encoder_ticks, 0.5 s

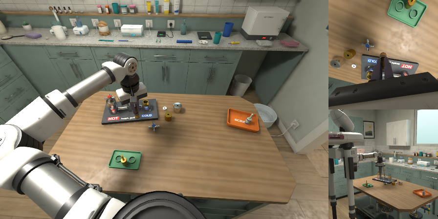R joints -65 95 83 107 83 94 -69, 711 86 996, 1 -1 -100, -43 90 -1, 7. Torso joints 669. Base. Head -4 46. Camera 251 -6 1462, 70 -5 -72, -8 -100 0
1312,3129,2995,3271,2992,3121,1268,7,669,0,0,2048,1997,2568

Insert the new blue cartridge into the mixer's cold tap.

1507,3145,3033,2996,3006,3112,1158,0,669,0,0,2048,1997,2568
